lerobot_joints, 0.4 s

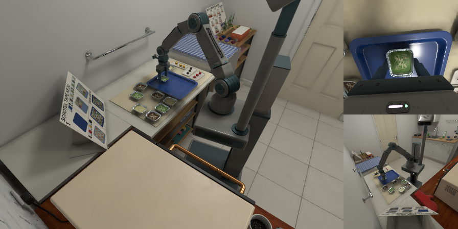R joints 31 42 10 99 -11 40 -1, 548 -210 42, 0 -1 -100, -22 -97 1, 69. Torso joints 498. Base. Camera 26 967 872, 25 -68 -69, -93 -38 3
{"j1.pos": 30.8, "j2.pos": 41.5, "j3.pos": 10.5, "j4.pos": 99.1, "j5.pos": -11.3, "j6.pos": 40.4, "j7.pos": -1.3, "grip.pos": 63, "t1.pos": 498.3, "forward.pos": 0.0, "left.pos": 0.0, "turn_left.pos": 0.0}

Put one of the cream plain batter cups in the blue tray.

{"j1.pos": 31.3, "j2.pos": 41.0, "j3.pos": 11.1, "j4.pos": 99.0, "j5.pos": -11.6, "j6.pos": 41.0, "j7.pos": -1.0, "grip.pos": 76, "t1.pos": 498.7, "forward.pos": -0.1, "left.pos": 0.0, "turn_left.pos": 0.0}
